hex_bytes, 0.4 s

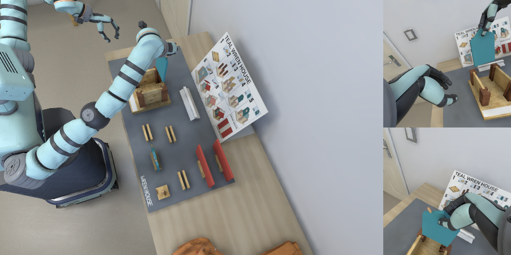R -44 741 622, -29 88 38, 93 17 32, 5, tips 13 30 104, 19 46 106, 3 47 105. L -265 781 714, 27 89 -37, -80 0 -59, 23, tips 13 -21 104, 17 -57 106, 3 -57 105. Base. Camera 1044, 8 92 38, 100 -9 0

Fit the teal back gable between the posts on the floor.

7B9800884800800800FFF800800800800800800800800800800800800800800800B89800800800800800800800800800800800800
